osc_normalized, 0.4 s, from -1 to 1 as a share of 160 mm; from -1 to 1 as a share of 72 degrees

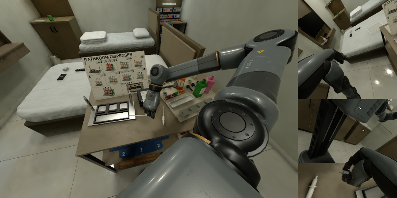R 332 -247 109, -4 3 -100, -46 89 5, 0, tips 16 33 123, 24 56 125, 6 45 64, -14 43 56. L 461 394 364, 0 0 -100, -100 0 0, 96, tips 17 13 122, 29 -106 123, 6 -107 125, -18 -107 121. Base. Head -38 48. Camera 112 -49 564, 53 -41 -74, -62 -79 0

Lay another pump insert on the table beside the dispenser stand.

[0.013, 0.039, -0.402, -0.006, 0.007, 0.000, 1.00, 0.000, 0.000, 0.000, 0.000, 0.000, 0.000, 0.000, 0.000, 0.000, 0.000, 0.000, 0.000, 0.000, 0.000, 0.000, 0.000, 0.000, 0.000, -1.00, 0.000, 0.000, 0.000, 0.000, 0.000, 0.000, 0.000, 0.000, 0.000, 0.000, 0.000, 0.000, 0.000, 0.000, 0.000, 0.000, 0.000]
